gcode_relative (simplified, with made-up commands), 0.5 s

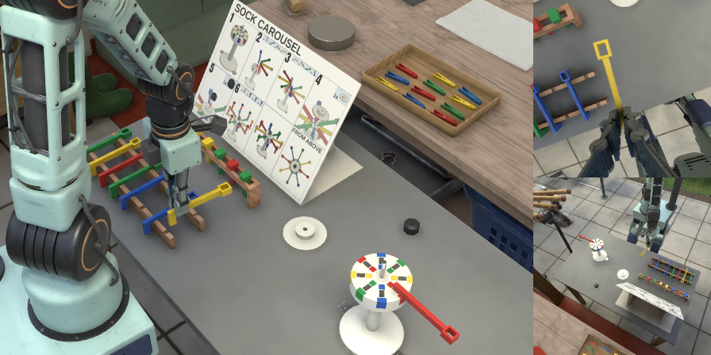R 280 142 172, -1 1 -100, -4 -100 -1, 6. Base. Camera -121 -688 1152, 41 57 -71, 82 -58 0

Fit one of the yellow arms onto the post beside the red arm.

G91 G1 X48.7 Y-100.2 Z39.4 A0.0 B0.1 C-10.7 S0.0
